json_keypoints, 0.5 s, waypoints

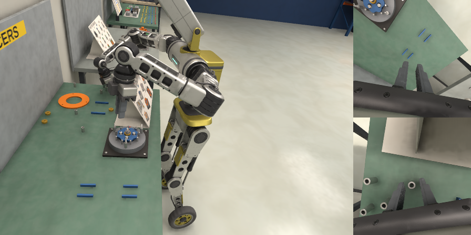R 388 -341 34, -34 -4 -94, -13 99 0, 32. L 431 383 352, 12 3 -99, -24 97 0, 18. Base. Camera 511 1076 824, -32 -76 -56, -94 31 12
{"right": {"points": [428.6, -335.5, 146.9, 390.9, -366.4, 34.2, 384.4, -314.7, 34.3]}, "left": {"points": [416.7, 379.5, 471.0, 426.3, 401.5, 351.9, 435.3, 364.7, 351.9]}, "base": [0.0, 0.0, 0.000]}

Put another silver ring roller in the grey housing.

{"right": {"points": [428.5, -335.7, 147.2, 389.3, -353.4, 34.4, 386.1, -328.1, 34.4]}, "left": {"points": [417.2, 379.3, 471.3, 426.7, 401.3, 352.2, 435.7, 364.5, 352.2]}, "base": [-0.1, -0.1, 0.000]}
